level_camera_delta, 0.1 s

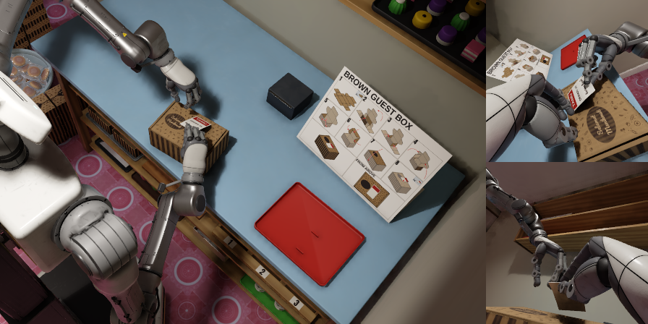R -65 1259 847, -16 24 96, 27 -92 28, 0, tips 18 44 133, 19 56 135, 7 48 68, -11 46 61. L -88 1250 944, 2 100 -2, -89 3 46, 20, tips 15 -32 135, 25 -69 136, 6 -69 136, -11 -69 132. Base. Camera 2213, 7 86 50, 100 -8 0

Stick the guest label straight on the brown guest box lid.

R501505497500495509500t501511497i502488495m500500501r500500500 L500500500500500500499t500500499i500500499m500500500r500500500 B500500500
